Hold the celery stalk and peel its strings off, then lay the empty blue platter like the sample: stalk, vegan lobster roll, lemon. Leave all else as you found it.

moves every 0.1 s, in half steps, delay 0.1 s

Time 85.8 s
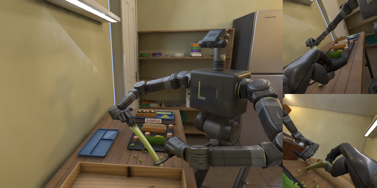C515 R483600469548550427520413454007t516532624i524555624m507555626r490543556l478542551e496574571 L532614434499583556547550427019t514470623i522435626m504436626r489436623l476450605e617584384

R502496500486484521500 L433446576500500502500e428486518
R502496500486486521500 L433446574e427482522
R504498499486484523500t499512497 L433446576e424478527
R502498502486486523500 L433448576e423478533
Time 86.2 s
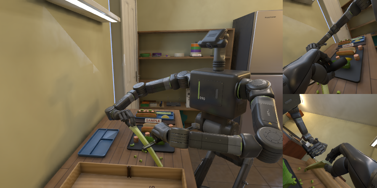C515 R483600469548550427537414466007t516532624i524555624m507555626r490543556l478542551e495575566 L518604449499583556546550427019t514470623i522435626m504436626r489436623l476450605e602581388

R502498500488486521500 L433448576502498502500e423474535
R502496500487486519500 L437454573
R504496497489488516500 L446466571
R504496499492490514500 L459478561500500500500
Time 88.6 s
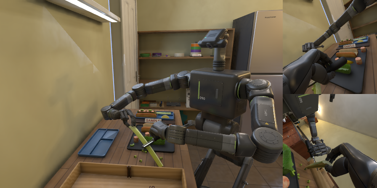C515 R483600469547550427555419481007t515532624i523555624m506555626r490543556l478542551e493575560 L523610452499582557551550430019t515470623i521435626m504436625r489437622l476450605e608584387

L560542432502504498500
L558544428503504495500e553510488
L554540429e546504487
L544534441502502498500e535502491
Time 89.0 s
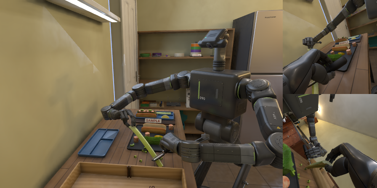C515 R483600469547550427555419481007t515532624i523555624m506555626r490543556l478542551e493575560 L532618440501581558550550429019t515470623i521435626m504436625r489437622l476450605e616587385

L535524457
L525518469
L521514474
L518498474
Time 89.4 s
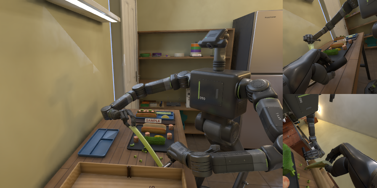C515 R483600469547550427555419481007t515532624i523555624m506555626r490543556l478542551e493575560 L539623431502581559550550429019t515470623i521435626m504436625r489437622l476450605e623588384

L514484475
L507482482
hold
hold
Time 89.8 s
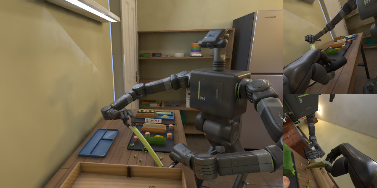C515 R483600469547550427555419481007t515532624i523555624m506555626r490543556l478542551e493575560 L541622427502581559550550429019t515470623i521435626m504436625r489437622l476450605e625587383

L502498502
hold
hold
hold
L502498502
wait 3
L498488502
L491476508
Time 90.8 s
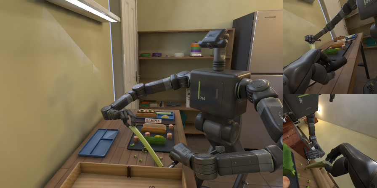C515 R483600469547550427555419481007t515532624i523555624m506555626r490543556l478542551e493575560 L541622427502581559550550429019t515470623i521435626m504436625r489437622l476450605e625587383

L474462523
L458456538500498502500
L445450555498498502500e450484505
L437448567499498504500e440478507
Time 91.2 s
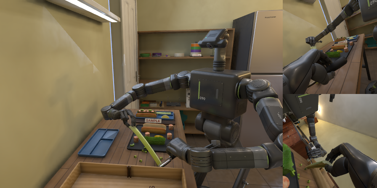C515 R483600469547550427555419481007t515532624i523555624m506555626r490543556l478542551e493575560 L536616431502581559550550429019t515470623i521435626m504436625r489437622l476450605e621585383

L433446574497498505500e433480513
L433448574499496504500e432484519
L434448572499496504500e431484523
L432448572499496504500e428478526
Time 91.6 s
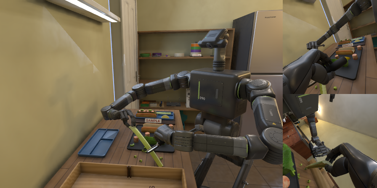C515 R483600469547550427555419481007t515532624i523555624m506555626r490543556l478542551e493575560 L521605446499582558550550430019t515470623i521435626m504436625r489437622l476450605e605581387

L434450572497498505500e426476530
L435452573499498504500e427474534
L442460570499498504500
L451472566
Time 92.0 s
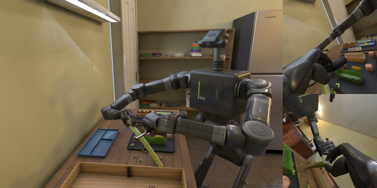C515 R483600469548550427555419481007t515532624i523555624m506555626r490543556l478542551e493575561 L507596461496582557550550430019t515470623i521435626m504436625r489437622l476450605e590576394

L469484549
L482494532
L491502518
L496508513500498502500
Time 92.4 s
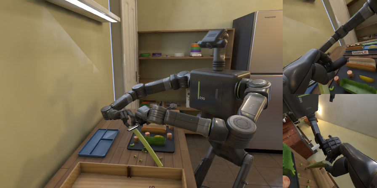C515 R483600469547550427555419481007t515532624i523555624m506555626r490543556l478542551e493575561 L501593470496583556550550429019t515470623i521435626m504436625r489437622l476450605e585575398

L501508508
hold
hold
hold
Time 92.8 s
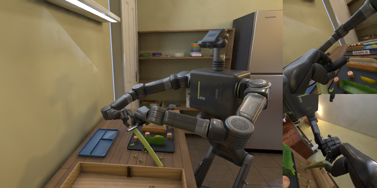C515 R483600469547550427555419481007t515532624i523555624m506555626r490543556l478542551e493575561 L500595472495583556550551430019t515470623i521435626m504436625r489437622l476450605e584576399

hold
hold
hold
L504496497
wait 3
L502498502498502498500
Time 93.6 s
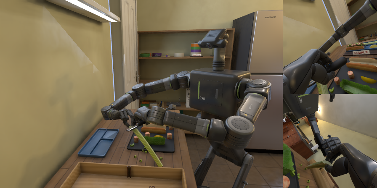C515 R483600469547550427555419481007t515532624i523555624m506555626r490543556l478542551e493575561 L500595471495583556550551430019t515470623i521435626m504436625r489437622l476450605e585576399

L504502501497504496500
L519510490499504496500
L540520474e532508476
L559530456502500498500
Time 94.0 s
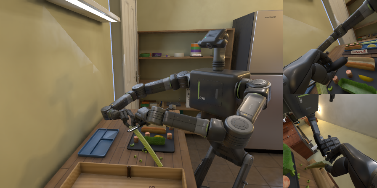C515 R483600469548550427555419481007t515532624i523555624m506555626r490543556l478542551e493575561 L503597469498583555550549428019t515470623i521435626m504436625r489437622l476450605e586576397

L569536444502502498500
L570542440503502495500
L567544436
L565544435501502496500e564520474
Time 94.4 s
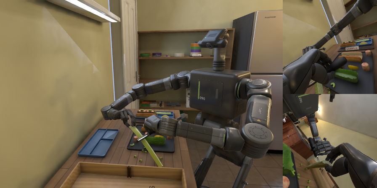C515 R483600469547550427555419481007t515532624i523555624m506555626r490543556l478542551e493575561 L516605458500582557550549429019t515470623i521435626m504436625r489437622l476450605e600582390

Rt498513496m500496499 L563542433502504498500e561514476
L560540432504504497500e557514481
L560542430e556516485
L558542428501502496500e553512488
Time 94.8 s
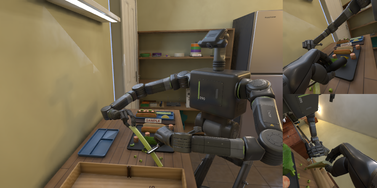C515 R483600469547550427555419481007t514533624i523555625m506556626r490543556l478542551e493575561 L528614444502581558550549429019t515470623i521435626m504436625r489437622l476450605e612585385

L556540430501502496500e547510489
L544532441502502498500e533506494
L534524455502502498500
L524516467
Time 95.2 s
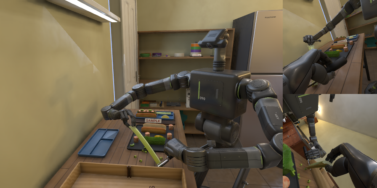C515 R483600469547550427555419481007t514533624i523555625m506556626r490543556l478542551e493575560 L537621432504581559550549429019t515470623i521435626m504436625r489437622l476450605e620586384

Rt500512496m500494497 L521514474
L518498474
L514484475
L509482482
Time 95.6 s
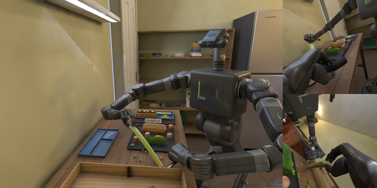C515 R483600469547550427555419481007t514533624i523555625m506555626r490543556l478542551e493575560 L540622427505581559550549429019t515470623i521435626m504436625r489437622l476450605e623586383

hold
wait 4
L500498502
hold
Rt501512496 L500498502
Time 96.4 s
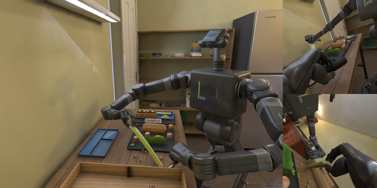C515 R483600469547550427555419481007t514533624i523555625m506555626r490543556l478542551e493575560 L540621426505581559550549429019t515470623i521435626m504436625r489437622l476450605e623586383

hold
hold
hold
R502498500499498504500 L500486500
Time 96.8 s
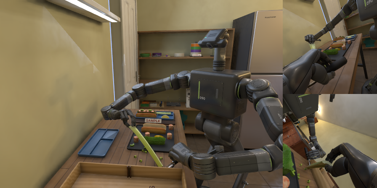C515 R483600469547550427555419481007t514533624i523555625m506555626r490543556l478542551e493575560 L540621426505581559550549429019t515470623i521435626m504436625r489437622l476450605e623586383

R502496500497494507500 L494472501
R502496500492490514500 L476452513500500502500
R502494500489486518500 L457442531e459480500
R502494500484482523500 L441436554e442478505
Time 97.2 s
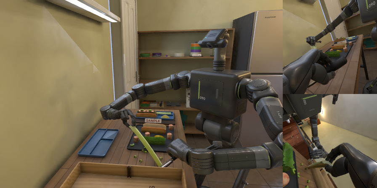C515 R483600469548550428563423488007t515533624i523555625m506555626r490543556l478542551e493575557 L535613428504581559550550429019t515470623i521435626m504436625r489437622l476450605e619583383

R500496500483480528500 L433440568e433480513
R502496500483480528500 L429440575502500502500e426482520
R502496500483480528500 L429440575e423480525
R504496501483480528500 L429442575e422478529
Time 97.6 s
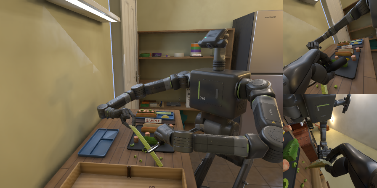C515 R483599469548551429576435506007t515533624i523555625m506555626r490543556l478542551e492573551 L521602442504580560549550429019t515470623i521435626m504436625r489437622l476450605e605579386

R502496500481480530500 L429440575500500502500e419474534
R502498500481482528500 L429440575e420472540
R502498500481482528500 L429442575503500504500e421470546
R502498500482482526500 L435452575
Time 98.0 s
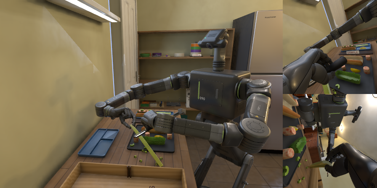C515 R483600469548550428585453523007t515532624i523555625m506555626r490543556l478542551e491571547 L507590458504580560549551429019t515470623i521435626m504436625r489437622l476450605e589574394

R504498497486484523500 L446466571
R504500499491488518500 L464480556
R504498499494492511500 L478490537
R504498499497496507500 L492500522
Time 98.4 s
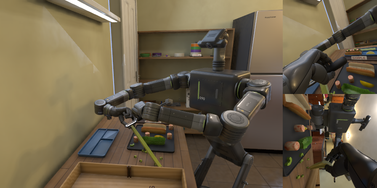C515 R482600469548551428588465534007t515533624i523555625m506555626r490543556l478542551e491570545 L498586469504579561548552429019t515470623i521435626m504436625r489437622l476450605e580571401

L499506516
hold
L503502504
hold
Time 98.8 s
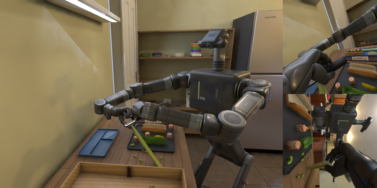C515 R483600469548551428588467535007t515533624i523555625m506555626r490543556l478542551e490570545 L497587471503579561549552430019t515470623i521435626m504436625r489437622l476450605e579572403

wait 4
L506498497
hold
hold
L504496499
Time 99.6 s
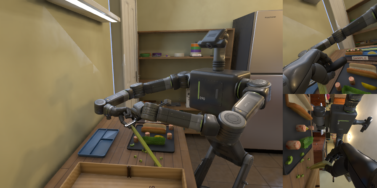C515 R482600469548551428588467535007t515533624i523555625m506555626r490543556l478542551e490570545 L498587471503579561549552430019t515470623i521435626m504436625r489437622l476450605e579572403

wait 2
L500500498496502499500
L499504496493502497500
L510514488
L526528477
